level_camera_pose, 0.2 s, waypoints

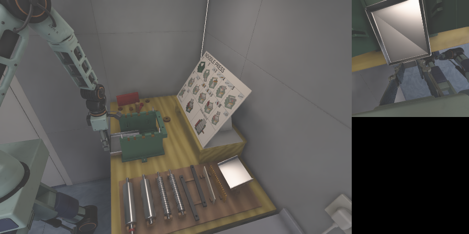R -302 658 621, -1 100 0, 28 1 -96, 39. Base. Camera 700, 3 62 79, 100 -4 0
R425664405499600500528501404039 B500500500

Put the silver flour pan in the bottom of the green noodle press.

R434665408500600500527500404026
